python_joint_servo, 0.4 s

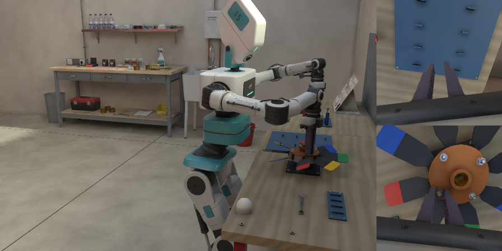R joints 85 21 -84 96 -94 95 -87, 445 -54 97, 0 0 -100, 32 95 0, 19. L joints 97 74 -81 105 -84 104 -126, 410 400 187, 1 0 -100, -39 92 0, 22. Torso joints 352. Base. Camera 615 -1723 651, -40 88 -26, 91 42 -1
right.servo_j([1.492, 0.374, -1.458, 1.676, -1.632, 1.663, -1.522])
right.gripper.move(0.019)
left.servo_j([1.693, 1.300, -1.410, 1.832, -1.467, 1.824, -2.191])
left.gripper.move(0.022)
torso.move(0.352)
base.move(0.000, 0.000, 0.000)

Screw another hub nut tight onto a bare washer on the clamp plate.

right.servo_j([1.504, 0.373, -1.474, 1.675, -1.623, 1.653, -2.439])
